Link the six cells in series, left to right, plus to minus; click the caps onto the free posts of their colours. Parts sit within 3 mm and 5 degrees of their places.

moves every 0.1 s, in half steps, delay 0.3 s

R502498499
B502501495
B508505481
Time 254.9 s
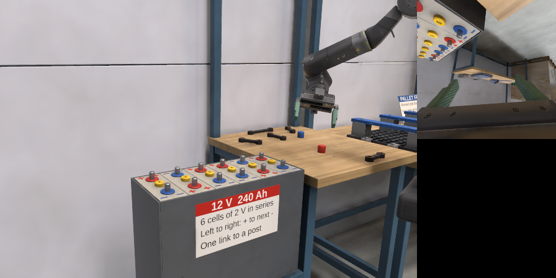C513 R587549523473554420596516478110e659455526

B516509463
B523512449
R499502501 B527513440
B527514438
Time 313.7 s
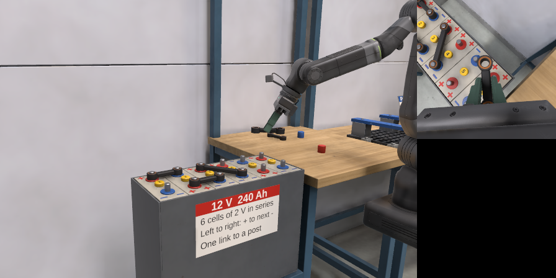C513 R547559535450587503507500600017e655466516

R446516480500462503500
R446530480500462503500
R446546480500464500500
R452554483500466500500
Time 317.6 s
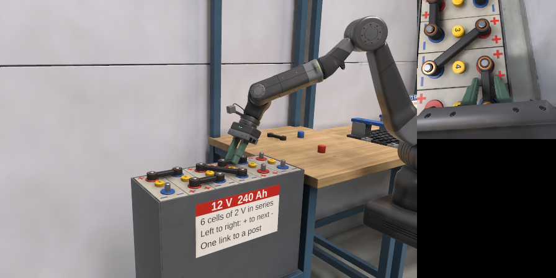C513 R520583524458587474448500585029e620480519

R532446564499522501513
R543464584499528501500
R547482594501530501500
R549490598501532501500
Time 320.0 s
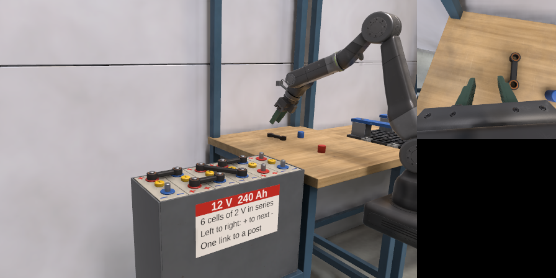C513 R578571638462584537570501571042e644475549

R518518530501512501500
R510508513
hold
hold
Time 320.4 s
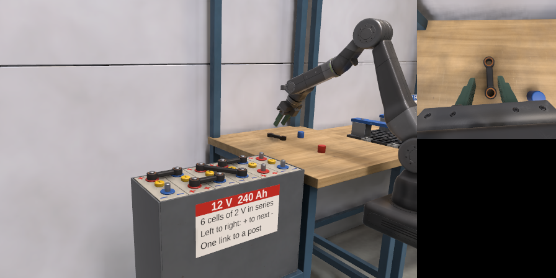C513 R585576650467584543580500560042e642478555

hold
hold
R500498497
R499498496
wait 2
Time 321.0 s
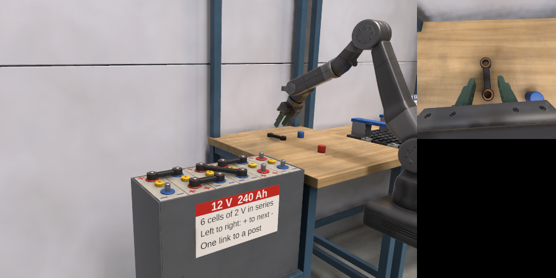C513 R585577651467584544581500559042e642478557

hold
R496518507
R490538515500500497500
R489550517
R491546511
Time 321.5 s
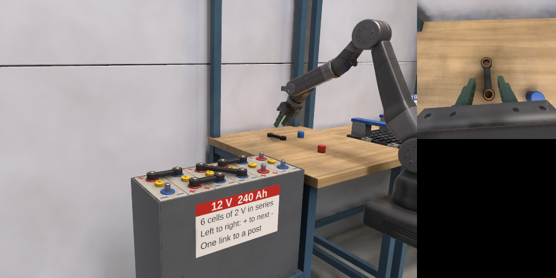C513 R585577651467584544580500559042e641479557

R496540507
R500534503
R501518501
R501504499
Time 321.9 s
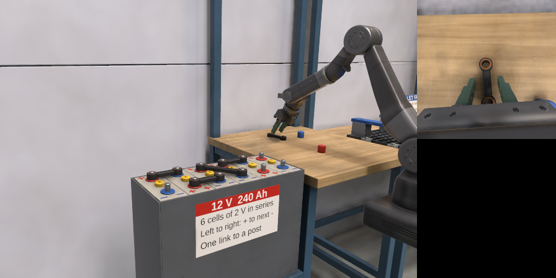C513 R583587654468584544580499559042e636483562

hold
R501498499500500500460
R501498499500500500460
R501498499500500500460
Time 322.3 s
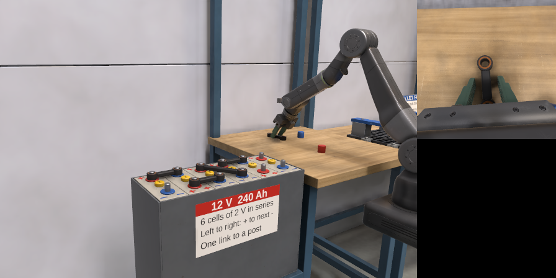C513 R582591655468584544581499559042e635485565

R501498499500500500470
hold
hold
hold
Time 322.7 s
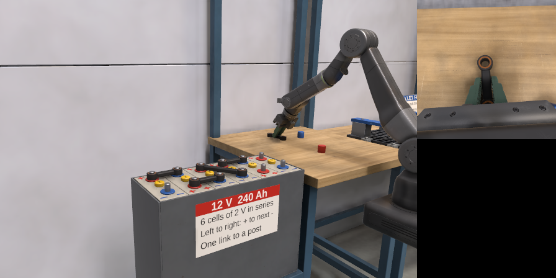C513 R582591655468584544580499559017e635485564

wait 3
R500474497
R499448490500498500500
R495426469500490500500
R488418445501484501500
R482426422501478501500
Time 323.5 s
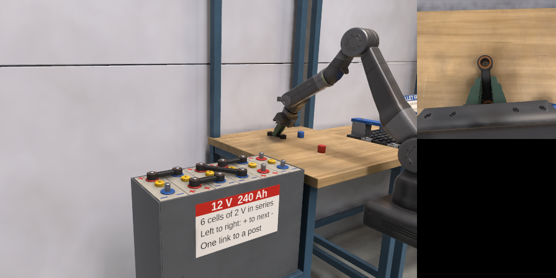C513 R582586654468584543580499560017e637483562

R480442408500474500500
R477462399499470499500
R476480392497468500500
R476492389499466501500
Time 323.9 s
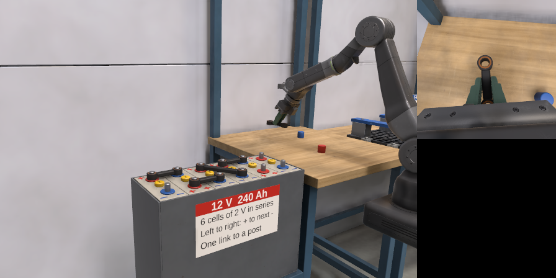C513 R578571639461584539570499572017e644474549

R477498388500466500500
R476498387500466500500
R476498387499466501500
R478500387499466501500
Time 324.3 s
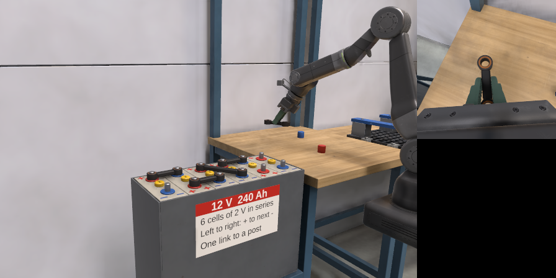C513 R574568618454584529553499585017e649471540

R478500387500466500500
R476500387500466500500
R476500387499466501500
R477500388497466500500
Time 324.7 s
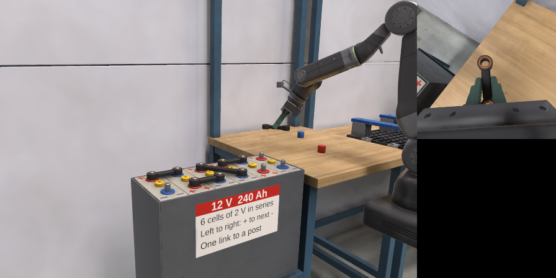C513 R568568590448584515527499596017e655467529

R478498387497466500500
R478500387500466500500
R478500387500468500500
R480500388499468501500
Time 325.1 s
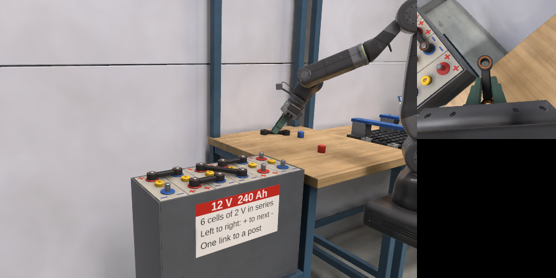C513 R562568565446584501501500600017e659466523

R480500388499466501500
R480502388500466500500
R478506389499466499500
R480514394497468500500
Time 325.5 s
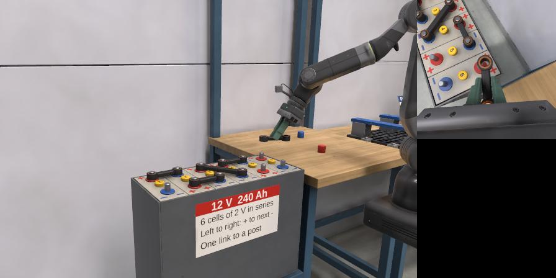C513 R558568541447584488477499597017e660466519

R483522402499470501500
R487522426499478501500
R492518452499486499500
R496510476500492500500
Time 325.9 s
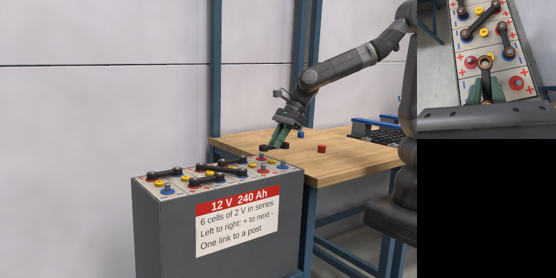C513 R553571518451584475454500589017e655466516

hold
hold
hold
hold
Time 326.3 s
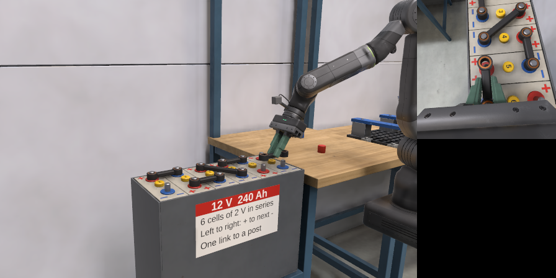C513 R552574511453584472448500585017e652467515

hold
R503500503
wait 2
R501498501
hold
R501500501
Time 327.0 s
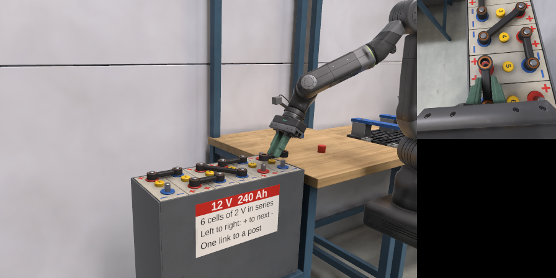C513 R552574511453584472448500585017e652467515

R501512501499500499500
R501524501
R501528501
R503526500
R501526501
R501522501
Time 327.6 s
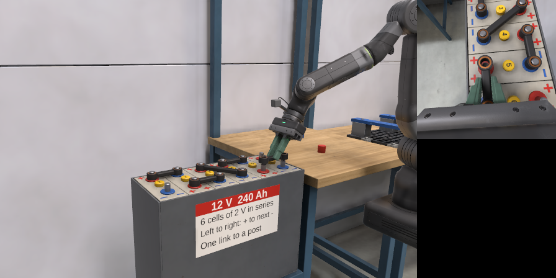C513 R552578511454584471448501586017e649468516

R501512501
hold
hold
R501498501
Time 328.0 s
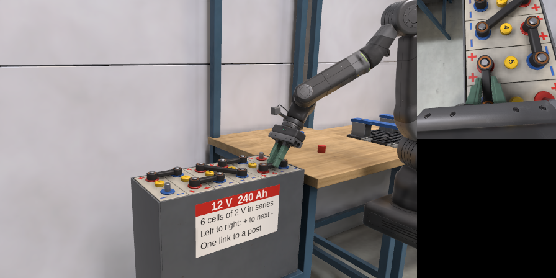C513 R552583511454584471448501585017e645469515

hold
hold
hold
R501500501500500500512
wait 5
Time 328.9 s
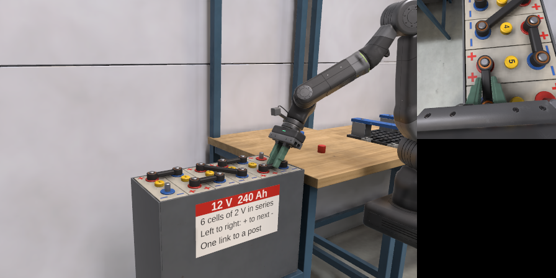C513 R552583511454584471448501585018e645469516

R503490500
R503470500
R506452511500504500500
R517442540500512500500
R530448568500520500525
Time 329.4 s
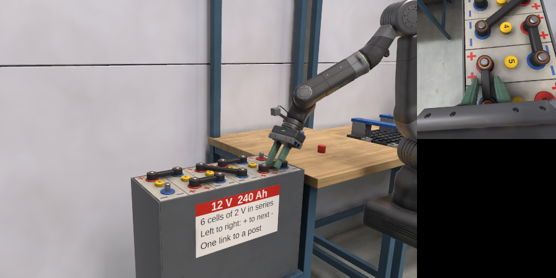C513 R552582511454584471448501585029e648468516

R539466588499524501500
R542482597500528503500
R543492601501530501500
R544496602500530500500
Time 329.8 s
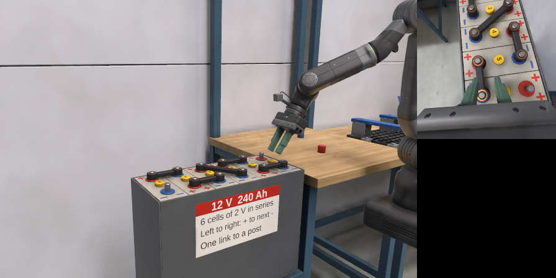C513 R555571519452584475456501590029e657466517

R544500602500530500500
R544500602501530501500
R544500602501530501500
R546500604501530501500
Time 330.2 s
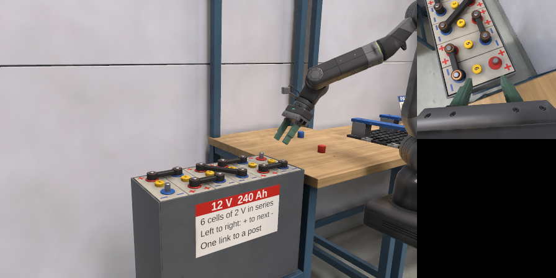C513 R565569541446583486476501597054e665465519

R546500604501530501500
R544500602501530501500
R544502602501530501500
R546502604500530500500
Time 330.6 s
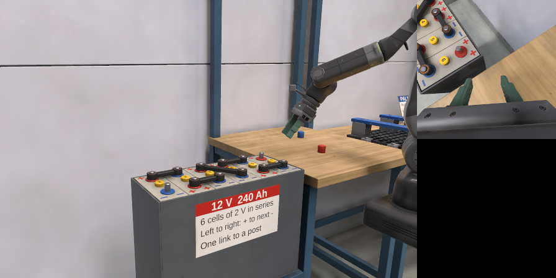C513 R574569564444583498498501600054e668465520

R546500604500530500500
R546500604503530500500
R546502604503530500500
R546500604501530501500
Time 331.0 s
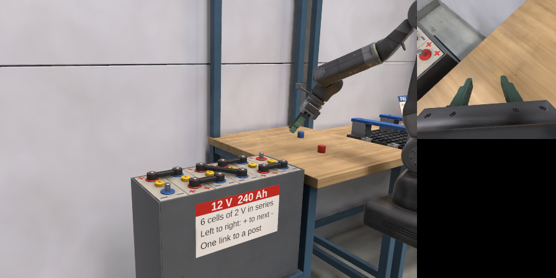C513 R584569586444582511521501598054e667465523

R547500602501530501500
R547500602503530500500
R546500601503530500500
R546502601501530501500
